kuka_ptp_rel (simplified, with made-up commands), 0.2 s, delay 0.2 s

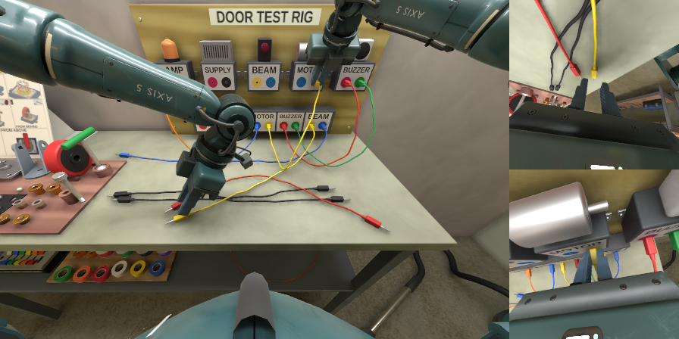R joints 119 24 -103 60 -87 74 -144, 670 -186 212, 57 0 -82, 0 -100 0, 11. L joints 127 15 -122 108 -56 98 4, 342 146 50, -18 54 -82, -95 -33 0, 24. Torso joints 257. Base. Head 0 40. Camera 110 0 335, 77 0 -64, 0 -100 0

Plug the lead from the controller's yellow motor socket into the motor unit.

R: PTP_REL {A1 -0.07, A2 -0.02, A3 -0.01, A4 -0.04, A5 -0.02, A6 -0.06, A7 -0.01}
R: GRIP(0.0)
L: PTP_REL {A1 0.65, A2 0.82, A3 0.19, A4 0.48, A5 0.20, A6 0.57, A7 -0.28}
